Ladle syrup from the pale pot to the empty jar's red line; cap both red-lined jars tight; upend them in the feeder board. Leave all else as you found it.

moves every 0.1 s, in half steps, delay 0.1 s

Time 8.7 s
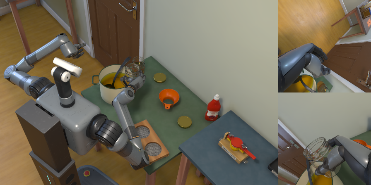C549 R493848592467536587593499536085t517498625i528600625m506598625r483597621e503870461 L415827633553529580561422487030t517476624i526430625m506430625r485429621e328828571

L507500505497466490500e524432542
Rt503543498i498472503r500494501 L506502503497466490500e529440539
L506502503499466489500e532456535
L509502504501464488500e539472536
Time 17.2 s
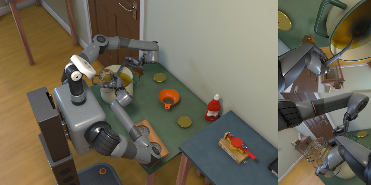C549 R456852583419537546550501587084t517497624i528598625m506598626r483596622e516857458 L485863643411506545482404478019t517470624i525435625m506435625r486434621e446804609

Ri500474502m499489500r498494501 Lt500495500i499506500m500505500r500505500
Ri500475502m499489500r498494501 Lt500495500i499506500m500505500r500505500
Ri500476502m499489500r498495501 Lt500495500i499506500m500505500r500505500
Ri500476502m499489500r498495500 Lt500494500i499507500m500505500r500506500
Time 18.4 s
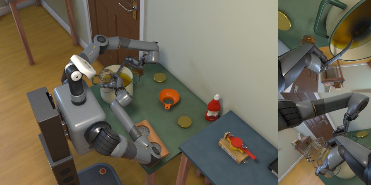C549 R456852583419537546550501587084t517497624i528598625m506598626r483596622e516857458 L485863643411505545483404478001t516462623i524445625m506444624r487444622e446804609

Ri501476502m499489500r497495500
Ri501476502m499489500r497495500 L498500501500500500500
Ri501476503m499489500r497494501
Ri501476503m499489501r497493501
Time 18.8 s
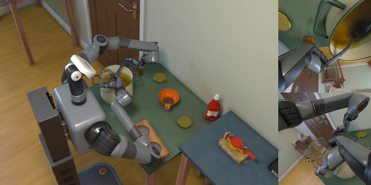C549 R456852583419537546550501587084t517497624i528598625m506598626r483596622e516857458 L484863643411505545483404478001t516462623i524445625m506444624r487444621e446804609

R500496500i501476503m499489501r497493501 L503494496499500498500
R499490503i500474502m499489500r497494501 L508480494497502495500
R498484505i500474503m499489500r497494501 L514464493495506491500
Ri501475503m499489500r497495501 L520450490494508488500
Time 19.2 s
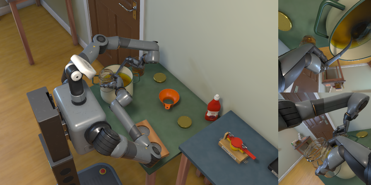C549 R456851583419537546550501587084t517497624i528599625m506598626r483596622e516857459 L485861643411507545482404480001t516462623i524445625m506444624r487444621e446803610

Ri501475503m499489500r497495500 L524440485494508485500r500506498
Ri501474503m499489500r497495500 L527432483500508487500
Ri501474503m499489500r497495500 L530430484503510489500
Ri501474503m498489500r497494501 L532432483505510493500
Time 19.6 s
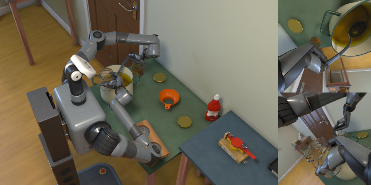C549 R456850584419537546550501587085t517497624i528600625m506598626r483596622e517856459 L490850640416517551471406484001t516462623i524445625m506445624r487445621e443797611

Rt504541499i501474503m498489500r497493501 L528436485504510498500
Ri501474503m498489500r497494501 L523444488497510504500e517466489
Ri501474503m498489500r497494501 L517450489493510508500e516462487
Ri501474503m498489500r497494501 L512456489490510512500e518464486
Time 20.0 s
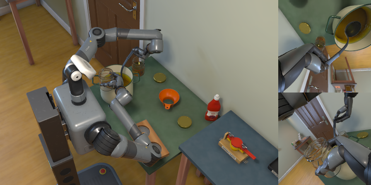C549 R456850584419537546550501587085t517497624i528600625m506598626r483596622e517856459 L496836637420519557467407485001t517462623i524444625m506445624r487447620e444790609

Ri501474503m498489500r497494501 L510462488491510514500i498528485m500509495e515468485
Ri501474503m498489500r497495501 L511468487494512510500e513470486
Ri501474503m498489500r497495500 L513474486495512507500e509472486
Ri501474503m498489500r497495500 L517476489493512508500e517476485
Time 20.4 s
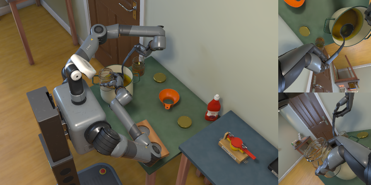C549 R456850584419537546550501587085t517497624i528600625m506598626r483596622e516856459 L499828635424517563473404493001t519461623i524442626m506446623r487449620e447783606

Ri501474503m498489500r497495500 L523474492490512514500e526478477
Ri501474503m498489500r497494501 L532470497487512523500e544482468
Ri501474503m498489500r497493501 L538466500484512526500e555484458
Ri501474503m498489500r497493501 L538458500483512527500t503461477i497530484r500501500e556484453
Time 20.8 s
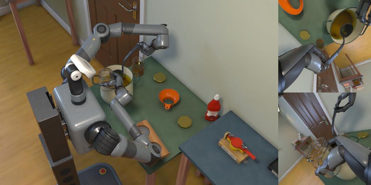C549 R455850584419537546550501587085t517497624i528600625m506598626r483596622e516856459 L504822634429514569482402502001t519461623i524442626m506446623r487449619e453778602

Ri501474503m498489500r497494501 L534444500486510525500e549478447
Ri501474503m498489500r497494501 L525426496491510518500e536466452
Ri501474503m498489500r497494501 L516412492495510512500e520462460
Ri501474503m498489500r497495501 L511402490496510509500e511462465
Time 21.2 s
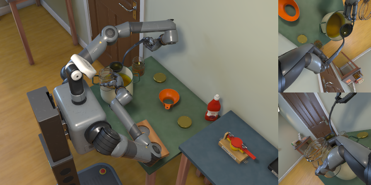C549 R456850584419536546550501587085t517497624i528600625m506598626r483596622e516856459 L512811634433511573498401513001t519461623i524442626m506446623r487449620e463773591

Ri501474503m498489500r497495501 L508402489497508508500e511462460
Ri501474503m498489500r496495500 L508416489498506505500e511464460
Ri501474503m498489500r496495500 L507436492498504505500e508476464
Ri501474503m498489500r496495500 L503466496
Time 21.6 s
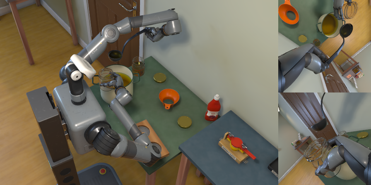C549 R456850584419537546550501587085t517497624i528600625m506598626r483596622e517856459 L514791632438510578502401515001t519461623i524442626m506446623r487449620e465764583

Ri501474503m498489500r497494501 L499490498
Ri501474503m498489500r497493501 L498500501
Ri501474503m498489500r497494501
Ri501474503m498489500r496494501 Lt502461477i497531484m500508496
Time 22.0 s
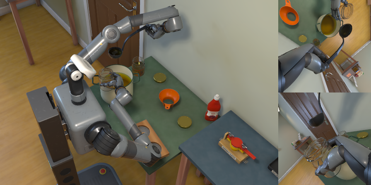C549 R456850584419537546550501587085t517497624i528600625m506598626r483596622e517856459 L515787632438510578503401515001t519461623i524442626m506446623r487450620e466763581

R499498498i501474503m498489500r496494501
Ri501474503m498489500r496494501
Ri501474503m498489500r496495501
Ri501474503m498489500r496495501
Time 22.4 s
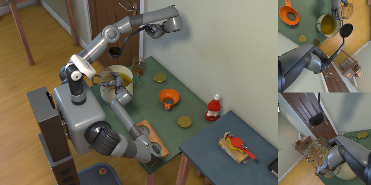C549 R456850584419537546550501587085t517497624i528600625m506598626r483596622e516856459 L515787631438510578503401515001t518461623i524442626m506446623r487449620e466763581

Ri501474503m498489500r496495500
Ri501474503m498489500r496495500
Ri501474503m498489500r496495500
Ri501474503m498489500r496494501
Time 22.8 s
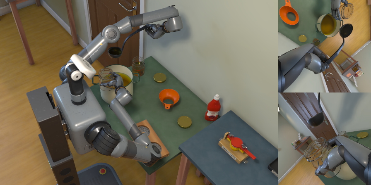C549 R456850584419537546550501587085t517497624i528600625m506598626r483596622e516856459 L515787632438510578503401515001t518461623i524442626m506446623r487449620e466763581

Ri501474503m498489500r496493501
Ri501474503m498489500r496494501 Lt501461477i497531483
Ri501474503m498489500r496494501
Ri501474503m498489500r496494501
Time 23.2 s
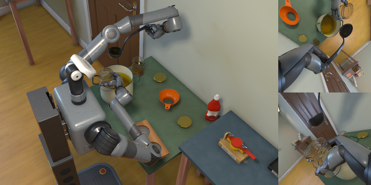C549 R456850584419537546550501587085t517497624i528600625m506598626r483596622e516856459 L515787632438510578503401515001t518461623i524442626m506446623r487449620e466763581

Ri501474503m498489500r496494501
Ri501474503m498489500r496495501
Ri501474503m498489500r496495501
Ri501474503m498489500r496495501
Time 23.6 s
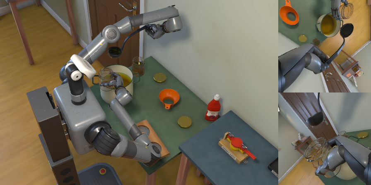C549 R456850584419537546550501587085t517497624i528600625m506598626r483596622e516856459 L515787632438510578503401515001t518461623i524442626m506446624r487449620e466763581

Ri501474503m498489500r496495500 Lt501461478m500507497r500501500
Ri501474503m498489500r496495500
Ri501474503m498489500r496495500
Ri501474503m498489500r496494501
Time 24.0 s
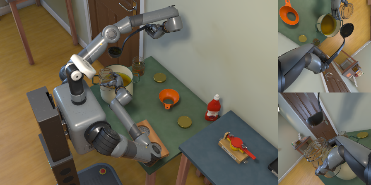C549 R456850584419537546550501587085t517497624i528600625m506598626r483596622e516856459 L515787632438510578503401515001t517461623i524442626m506446624r487449620e466763581

Ri501474503m498489500r496494501
Ri501474503m498489500r496494501
Rt504541499i501474503m498489500r496494501
Ri501474503m498489500r496494501
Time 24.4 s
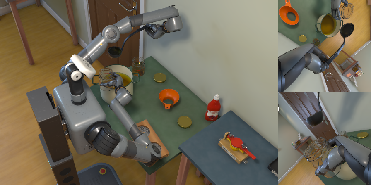C549 R456850584419537546550501587085t517497624i528600625m506598626r483596622e516856459 L515787632438510578503401515001t517461623i524442626m506446624r487449620e466763581

Ri501474503m498489500r496495501
Ri501474503m498489500r496495501
Ri501474503m498489500r496495501
Ri501474503m498489500r496495500
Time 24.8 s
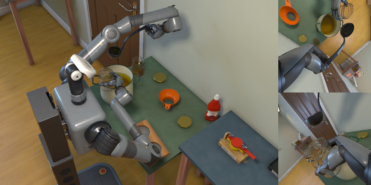C549 R456850584419537546550501587085t517497624i528600625m506598626r483596622e516856459 L515787632438510578503401515001t517461623i524442626m506445624r487449620e466763581

Ri501474503m498489500r496495500
Ri501474503m498489500r496495500
Ri501474503m498489500r496494501
Ri502474503m498489500r496494501
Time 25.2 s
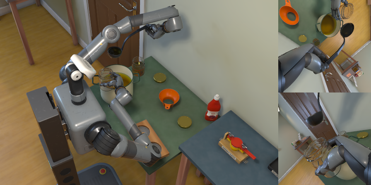C549 R456850584419537546550501587085t517497624i528600625m506598626r483596622e516856459 L515787632438510578503401515001t517461623i524442626m506445624r487449620e466763581

Ri502474503m498489500r496494501
Ri502474503m498489500r496494501
Ri502474503m498489500r496495501
R501498502i502474503m498489500r496495501
